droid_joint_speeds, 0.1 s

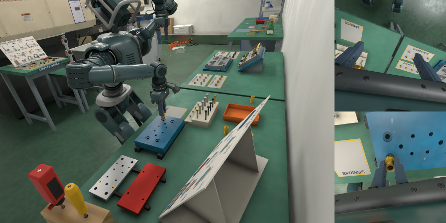R joints 113 66 -118 122 -86 80 -126, 376 -279 95, 0 0 -100, -1 -100 0, 18. L joints 137 36 -89 117 -43 97 -95, 270 103 346, 0 0 -100, 0 100 0, 110. Torso joints 353. Base. Camera 681 -989 565, -31 79 -52, 94 32 -9

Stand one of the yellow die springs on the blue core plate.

[-0.06, -0.01, -0.02, 0.03, -0.06, -0.06, 0.05, 0.88, 0.00, 0.00, 0.00, 0.00, 0.00, 0.00, 0.00, 0.00, 0.000, 0.000, 0.000, 0.00]
